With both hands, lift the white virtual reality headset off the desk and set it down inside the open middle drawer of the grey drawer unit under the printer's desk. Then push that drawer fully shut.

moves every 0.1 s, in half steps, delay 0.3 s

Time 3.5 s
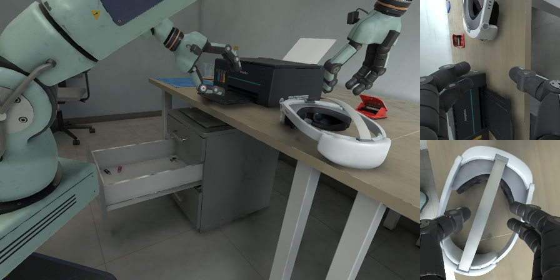C524 R589525403494593535596495528062t500457676i515541678m485541678e507467356 L516530435583551522455585473062t500543677i515459678m485459678e376458409

R537502488495518494500 L552514414516506502500
R534502488495518494500 L546514422513506502500
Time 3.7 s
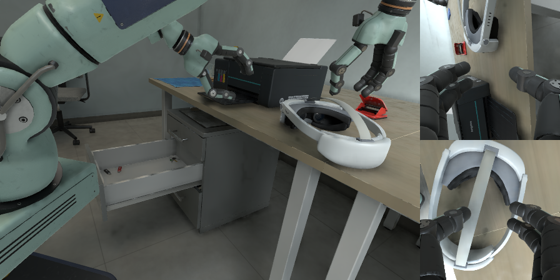C524 R593525402499595532597494522062t500457676i515541678m485541678e508470357 L523531425584550523454586480062t500543677i515459678m485459678e382460404

R530502487495516494500 L538514431512504501500
R527500488495514494500 L530512437512502501500
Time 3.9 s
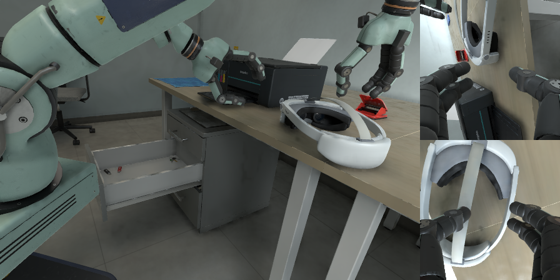C524 R597526400503595530599492515062t500457676i515541678m485541678e509472358 L529533416583550524452587487062t500543677i515459678m485459678e388463397

R523500490496512495500 L524512445509502502500
R518500493498510496500 L519510455507502500500
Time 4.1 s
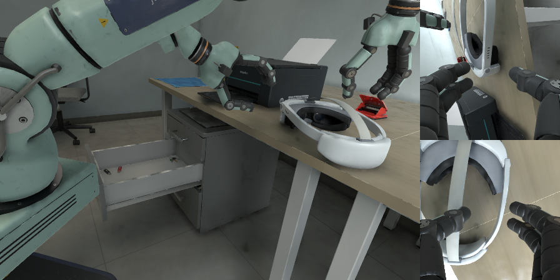C524 R601526399507596528599490509062t500457676i515541678m485541678e511474358 L534534407583549525451587492062t500543677i515459678m485459678e393465392

R511500496498506496500 L512506471504502501500
R505500496 L504502488
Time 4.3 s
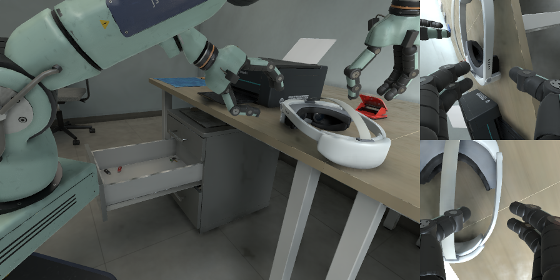C524 R604526398511596526599488504062t500457676i515541678m485541678e511476359 L537536401583549526450587496062t500543677i515459678m485459678e396467387

R500498500
hold
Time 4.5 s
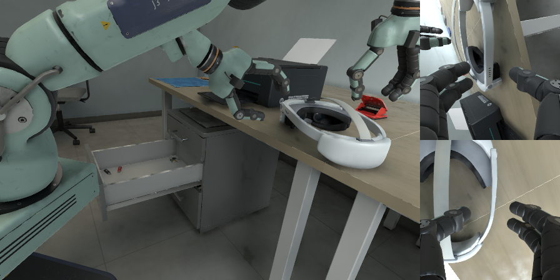C524 R606526397513596525599487501062t500457676i515541678m485541678e512477359 L539537396583549527450587498062t500543677i515459678m485459678e399469383

Li500501500m500501500
R502512504t500504500i500497500m500497500 L510506503t500496500i500504500m500504500
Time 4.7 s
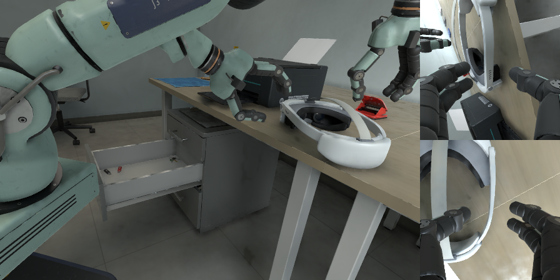C524 R606526397513596524599486501062t500457676i515541678m485541678e512477359 L539537396583549526450587498062t500543677i515459678m485459678e399469382

R506530509t500505500i500495500m500495500 L528516509t500495500i500505500m500505500
R509550514t500505500 L545526514t500495500i500505500m500505500
R510560517t500505500i500495500m500495500 L554528515501498498500t500495500i500505500m500506500
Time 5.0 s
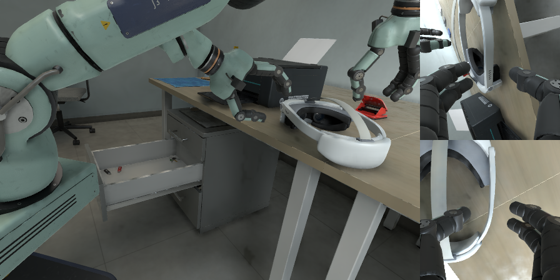C524 R606526397513596524599486501062t500457676i515541678m485541678e512477359 L539537396583549526450587498062t500543677i515459678m485459678e399469382

R508560516t500505500i500495500m500495500 L552528514t500495500i500505500m500506500
R509552514t500505500i500495500m500495500 L548526513t500495500i500505500m500506500
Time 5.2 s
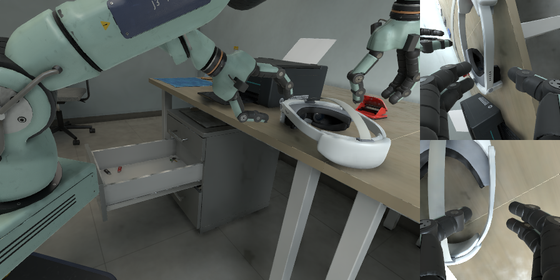C524 R607529398513596524599486501057t500460676i515539678m485539678e512478360 L542539396583549526450586498056t500540677i515461678m485462678e401473382

R506542512t500505500i500495500m500495500 L539520515t500495500i500505500m500506500
R504532508t500505500i500496500m500496500 L530516513t500495500i500505500m500506500
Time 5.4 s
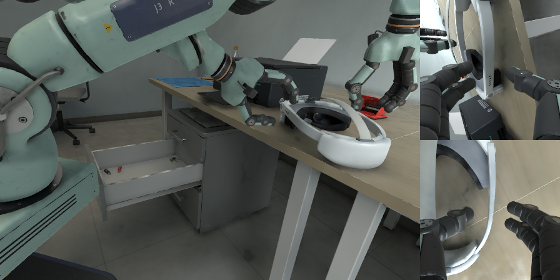C524 R608536399513596524599486501051t500462676i515536678m485536678e513479361 L548542398583549527450586498050t500537677i515464678m485465678e405480383

R502520507t500505500i500496500m500496500 L518510506t500495500i500505500m500506500
Rt500505500i500496500m500496500 L508504503t500495500i500505500m500506500
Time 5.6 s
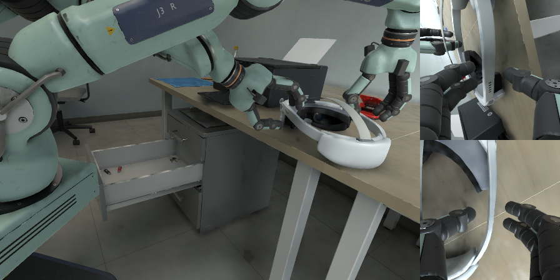C524 R609542401513596524599486501045t500466676i515533678m485533678e514481361 L553545399583549527450586498043t500534677i515467678m485469678e409489383

Rt500505500i500496500m500496500 Lt500495500i500505500m500502500
Rt500505500i500496500m500496500 L500498500500500500500t500495500i500505500m500500499
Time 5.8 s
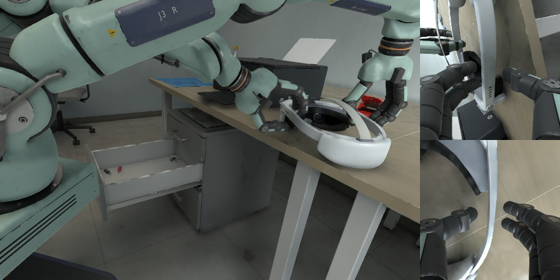C524 R609546402513596524599486501039t500469676i515530678m485530678e514482362 L556547401583549527450586498037t500531677i515470678m485472678e411495384

Rt500505500i500496500m500496500 Lt500495500i500505500
Rt500505500i500496500m500496500 Lt500495500i500505500
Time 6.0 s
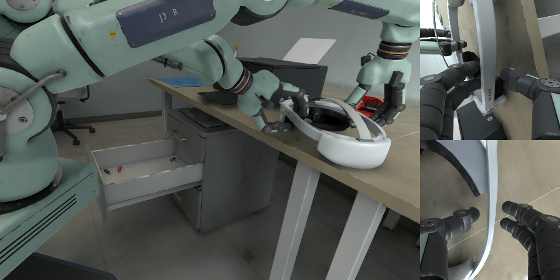C524 R609547402513596524599486501034t500472676i515528678m485528678e514483362 L557547401583548527450587498031t500528677i515473678m485475679e412497384

Rt500504500i500496500m500496500 Lt500495500i500505500
Rt500504500i500496500m500496500 Lt500495500i500505500
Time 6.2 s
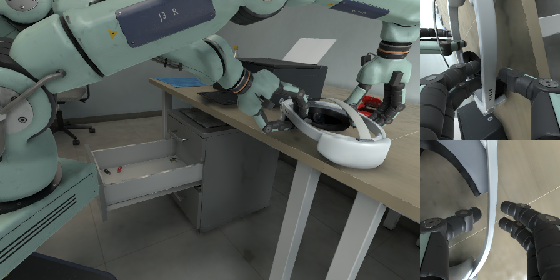C524 R609547402513596524599486501028t500475676i515526678m485526678e514483362 L557547401583548527450587498026t500525677i515476678m485475678e412497384

Rt500504500i500496500m500496500 Lt500501500i500505500
Rt500504500i500496500m500496500 Li500502500
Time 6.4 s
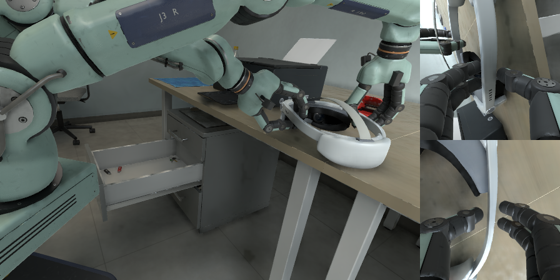C524 R609547402513596524599486501022t500478676i515523678m485523678e514483362 L557547401583548527450587498022t500522677i515479678m485475678e412497384

Rt500504500i500496500m500496500 Lt500490496i500506497m500506498
Rt500504500i500496500m500496500 Lt500480492i500512495m500513496
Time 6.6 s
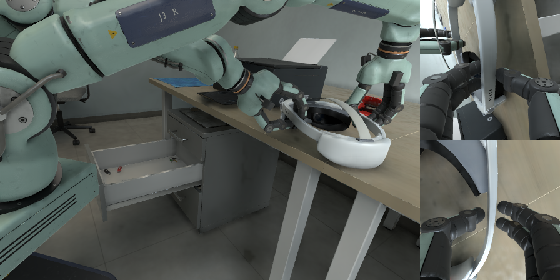C524 R609547402513596524599486501018t500481676i515521678m485521678e514483362 L557547401583549527450587498019t500520677i515482678m485475678e412497384

Rt500499500i500496500m500496500 Lt500475489i500516493m500517495
Rt500499500i500501500m500496500 Lm500517495
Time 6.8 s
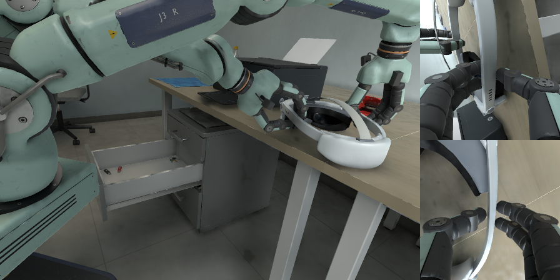C524 R609547402513596524599486501013t500483676i515519678m485519678e514483362 L557547401583548527450587498020t500522677i515483679m485475678e412497384

Ri500501500m500495500 Lt500478490
Ri500499500m500501500
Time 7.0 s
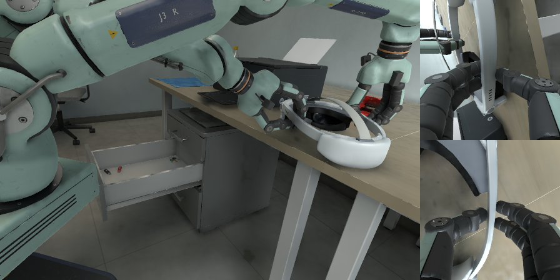C524 R609547402513596524599486501009t500485677i515516678m485516678e514483362 L557548401583549527450587498016t500519676i515484678m485476677e412498384

Rt500510496i500492497m500494497
Rt500518492i500486495m500488495 L500496500
Rt500522489i500483493m500483493
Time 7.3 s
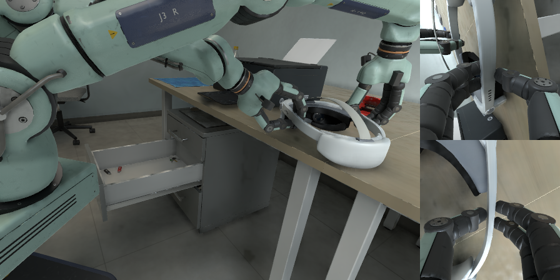C524 R609547402513596524599486501009t500483677i515517678m485513678e514483362 L557548401583549528450586499014t500518676i515485677m485476677e412498384

hold
Rm500484493 L500496500
hold
R498496499 L500494500
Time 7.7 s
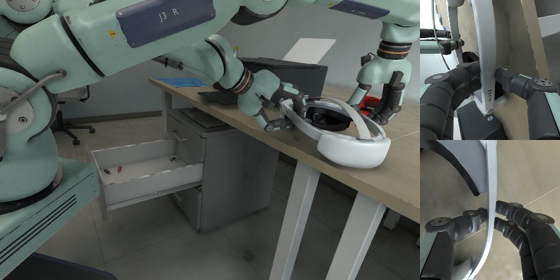C524 R609547402513596524599486501004t500486676i515514677m485512677e514483362 L557547401583549528450586499014t500518676i515485677m485476677e412497383

R498486499 L500484500
R500474500 L500472500
R499462502 L500462500
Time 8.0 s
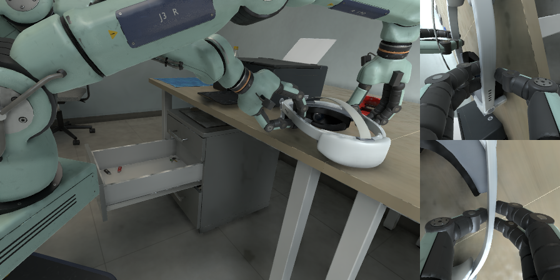C524 R609547402513596524599486501004t500486676i515514677m485512677e514483362 L557547401583549528450586499014t500518676i515485677m485476677e412497383

R499458502 L499456502
R497460500 L498456499
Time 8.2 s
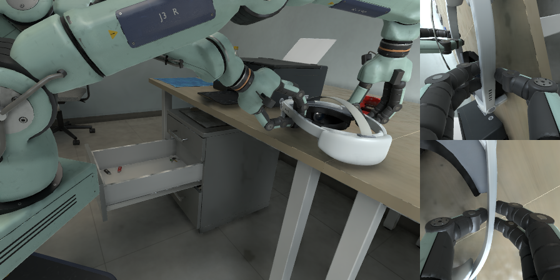C524 R609545402513596524599486501004t500486676i515514678m485512677e514483362 L557545401583549527450586498014t500518676i515485677m485477677e412497384

R497466500 L498466499
R500478500 L500480500
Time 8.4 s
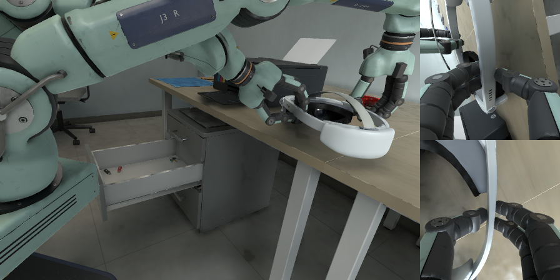C524 R609541402513596524599486501004t500486676i515514678m485512677e515484362 L557542401583549527450586498014t500518676i515485677m485477677e412496384

hold
hold
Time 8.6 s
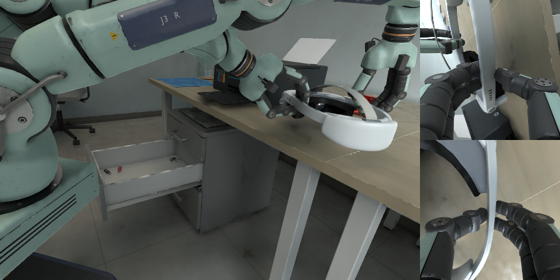C524 R609537402513596524599486501004t500486676i515514678m485512677e515485362 L557537401583549527450586498014t500518676i515485677m485477677e411495384

hold
R486488502 L487488500501502498500
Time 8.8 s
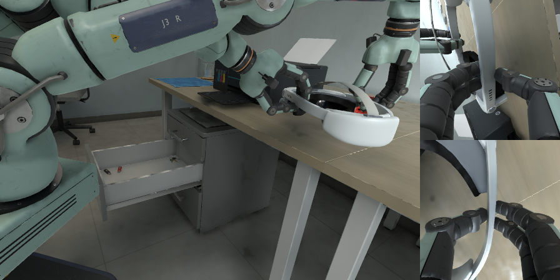C524 R609535402513596524599486501004t500486676i515514678m485512677e516487362 L557536401583549527450586498014t500518676i515485677m485477677e411494384

R473480502 L473480502
R462472504 L461472505500502497500
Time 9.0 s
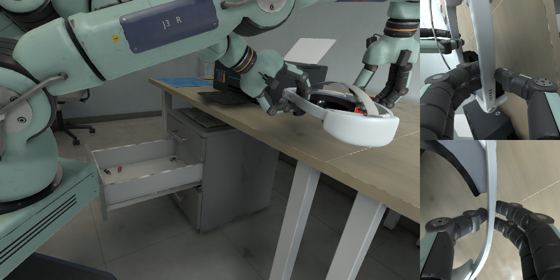C524 R609535402513596524599486501004t500486676i515514678m485512677e516487362 L557536401583549527450586498014t500518676i515485677m485477677e411494384

R455478503501502498500 L455478506500504497500
R449484504500504500500 L450484510
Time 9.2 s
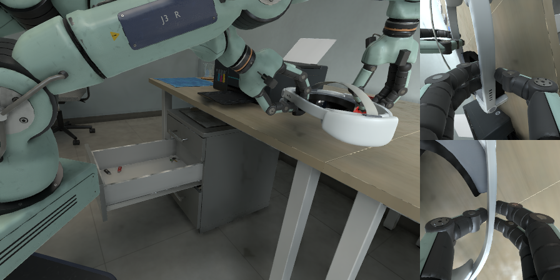C524 R608535402513596524599486501004t500486676i515514678m485512677e515484362 L556535401583549527450586499014t500518676i515485677m485477677e410493385

R441480505 L440482512500504500500
R430480507502502501500 L429480514e447422510
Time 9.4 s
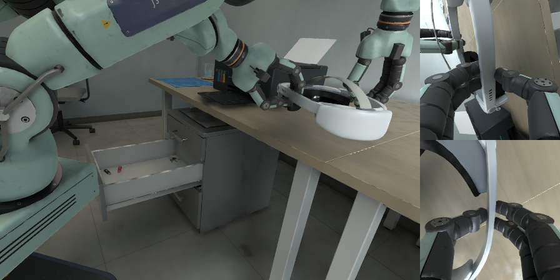C524 R604532403513596524599486501004t500486676i515514678m485512677e510476362 L552532402584548526451587499014t500517676i515485678m485477678e407485387

R418482508502504501500 L420482517500504503500e440420507
R407480510500504500500i500483492 L407480517500504503500t500479491m500517494e430422512
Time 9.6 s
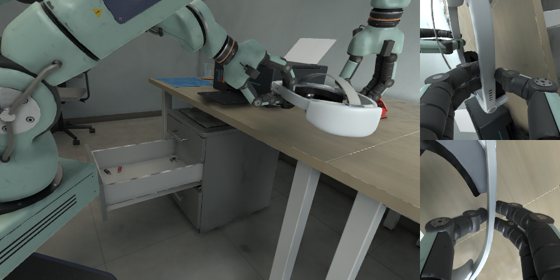C524 R598531403514596524599486499004t500486676i515514678m485512677e505466361 L546531403584548526451587499014t500517676i515485678m485477678e402478389

R398480513500504500500 L397482520499504504500e421426525
R392482513500504500500 L393484522501506506500e417434533
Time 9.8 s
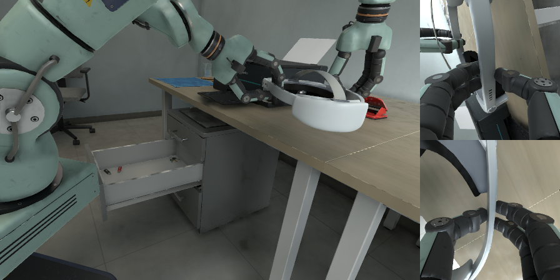C524 R590529404514596524599486498004t500486676i515514678m485512677e498458359 L538529405584548525450587500014t500517676i515485678m485477678e397470390

R392482513500506500500 L392482523501506506500e413442535
R394486515 L393486525501506506500e413450532
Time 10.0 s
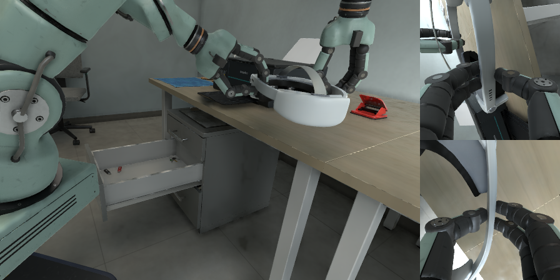C524 R580527406515596524599486497004t500486676i515514678m485512677e490450356 L528527407584549523449586500014t500517676i515485678m485477678e389461391

R392488516500504503500 L395488526500506507500e414454528
R394490517500506503500 L394490527500506507500e414458520
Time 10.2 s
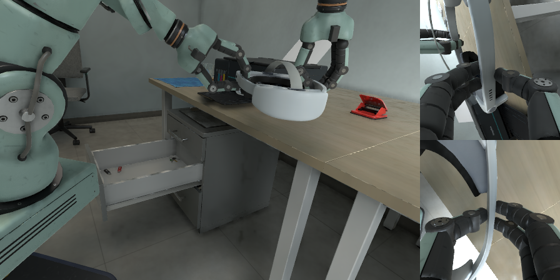C524 R568526407515596523599485495004t500486676i515514678m485512677e482443351 L516526409583551522447585502014t500517676i515485678m485477677e380454395

R393492519502506501500 L394492530501506508500e415462513
R394496520500506500500 L396498534501508508500e419466504
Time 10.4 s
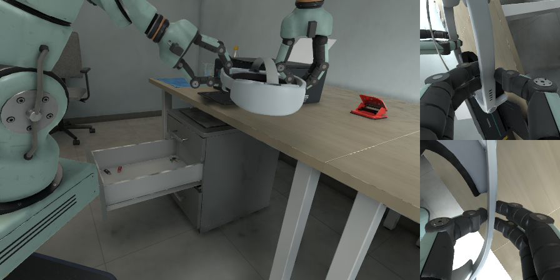C524 R557524409516596523599485493004t500486676i515514678m485512677e476438345 L505525412583553520446584503013t500517676i515485677m485477677e371448399

R396500524500508500500 L397502537500508510500e422468494
R397508527502508501500 L399506541502508511500e430470482
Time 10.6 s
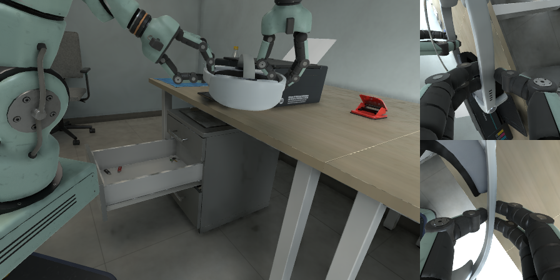C524 R545524411516596523599486491004t500486676i515514678m485512677e471435339 L493524415582555518444582504013t500517676i515486677m485477677e361443401

R398512528502508501500 L402510543502508511500t500481491m500517493
R401516531502508501500 L405516546502508511500
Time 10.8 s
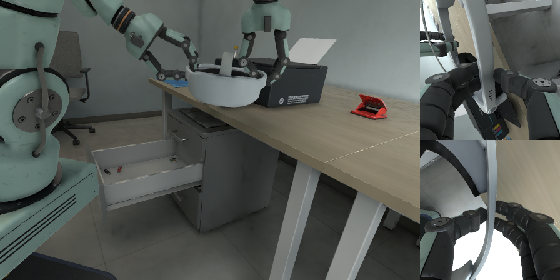C524 R534524413517596522598486488004t500486676i515514678m485512677e467433334 L482524419580557516441581506012t500516676i515486677m485477677e352440402

R403524535500508500500 L407522553502508511500
R407530540500510500500 L411530558500508513500e475488486
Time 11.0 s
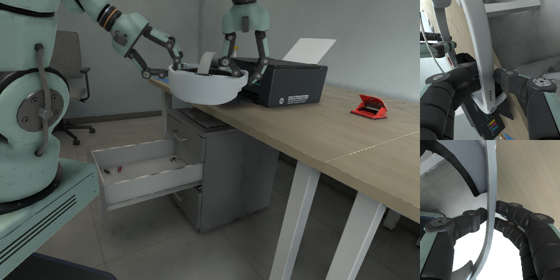C524 R522525416517596522598486485004t500486676i515514678m485512677e465432330 L471525423578561515438578509011t500515675i515486677m485477677e344437401

R413536542502510501500 L415536559502508514500
R419544544502508501500 L422542559503508512500
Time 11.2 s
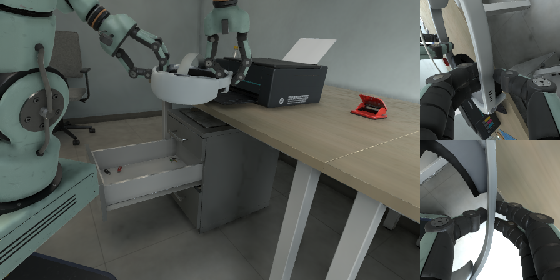C524 R512527420518596521597486482004t500486676i515514678m485512677e464432329 L461527428576564513435575511010t500515675i515487677m485478677e338434399

R421548548502508501500 L426548564503508512500t500484493
R426552552502508501500 L429552567502508511500
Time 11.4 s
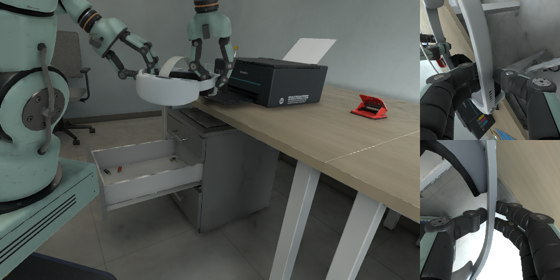C524 R502530425519596520597485479004t500486676i515514678m485512677e464431331 L451531435573567510432572513008t500514675i515488676m485479676e334433398

R432556554503508500500 L435554566502508511500
R436560554503508500500 L440558570502506511500t500483492i500513495m500516494
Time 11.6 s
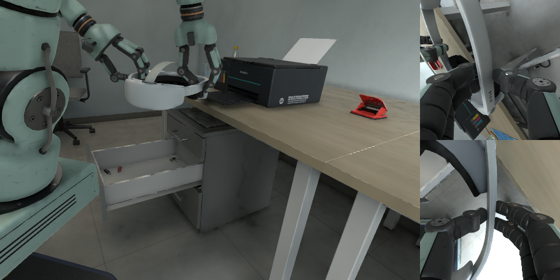C524 R493536429519596520596486476004t500486676i515514678m485512677e464431335 L443535441571570509429569517007t500514675i515488676m485479676e332433400

R439562557500508500500 L444562571503506510500
R445562559500506500500 L448562571503506510500e512530547
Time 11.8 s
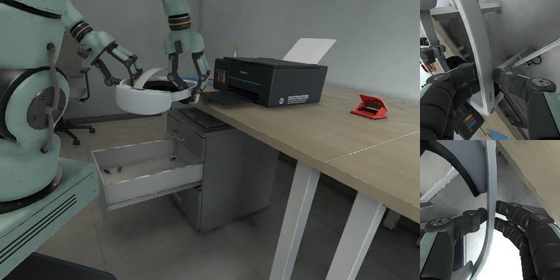C524 R486542435519596519595486473004t500486676i515514678m485512677e464432342 L436541448568573507427566520007t500514675i515488676m485480676e331435404

R448564561503506500500 L453562572503504510500
R453564562503506500500 L456564572504504508500
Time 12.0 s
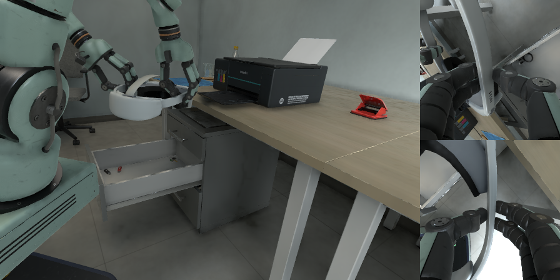C524 R479548441520596519594486470004t500486676i515514678m485512677e464433351 L429548456565576506425562522007t500514675i515488676m485481676e331437409

R455566566503506500500 L457566573502504507500
R456566567 L459566574502504507500
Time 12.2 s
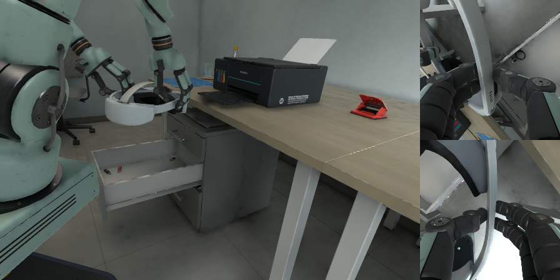C524 R473556448520596517594486468004t500486676i515514678m485512677e464435362 L424555464562578505423559524006t500514675i515489676m485481676e332441414

R459566567503504500500 L462566574504504505500m500513495
R461566568503504500500 L463566575504504505500
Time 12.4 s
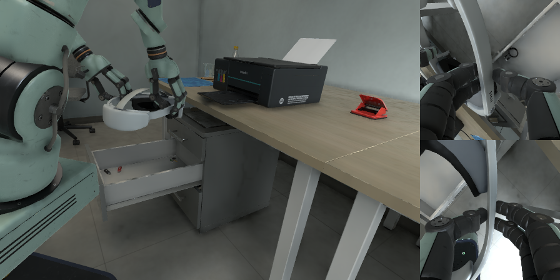C524 R468563455521596517593486466004t500486676i515514678m485512677e462438372 L419563472560580505422557527006t500514675i515489676m485482675e333445420

R462568569501504498500 L465568576502502504500e512560554
R465568569 L466568575502502504500
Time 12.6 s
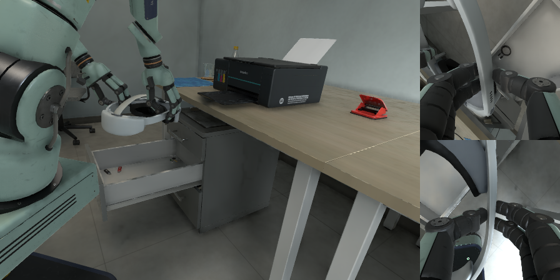C524 R463570462521596517592486464004t500486676i515514678m485512677e459443382 L415570480558581505421555528006t500514675i515489676m485482675e334450427

R465568569503502500500 L466568575502502504500
R466570567503504500500 L467570573502502504500
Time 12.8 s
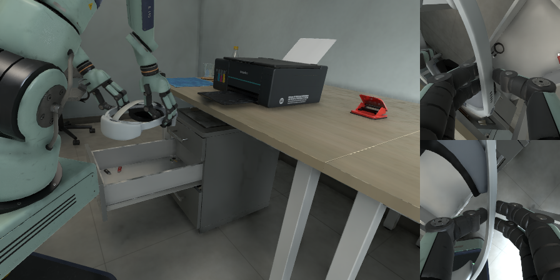C524 R459578470521596516592486463004t500486676i515514678m485512677e456448392 L411578488557582504421553530005t500514675i515489676m485482675e334456433

R469570567t500520491i500482492m500485494 L471570571503502502500
R473566562504502498500e475570559 L473566565502502501500
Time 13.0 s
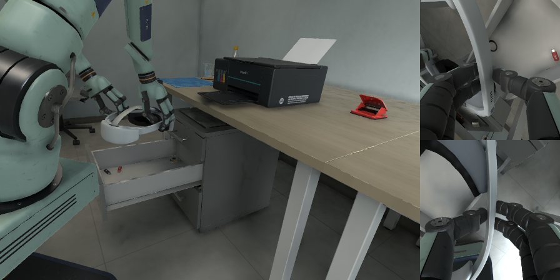C524 R455586477521596516591486462004t500486676i515514678m485512677e453455402 L408585497556583504420552531005t500514675i515489676m485482675e335463439

R476562555504502498500 L475562559
R482558547 L481558548
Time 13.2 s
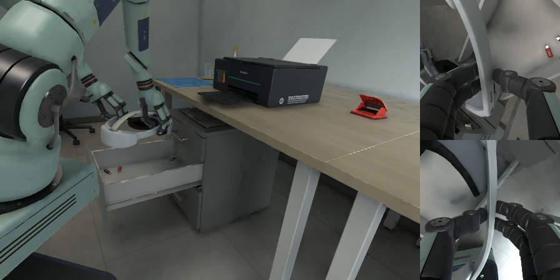C524 R451594484521596515591486461004t500486676i515514678m485512677e450462410 L404593504554584504420550532005t500514675i515489676m485482675e336471444

R485554539 L483554540503500500500
R491546528503500500500 L488548529e505552519
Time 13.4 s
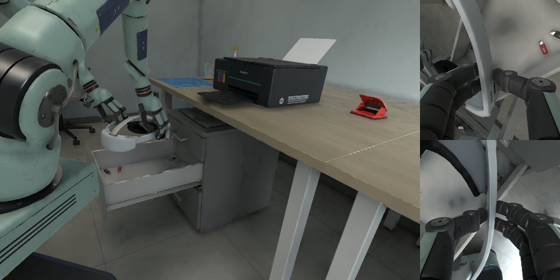C524 R448601491522596516590486460004t500486676i515514678m485512677e447470416 L401601511554584503420550533005t500514675i515489676m485482675e336480449

R494540518 L492540517
R498524509 L497524508
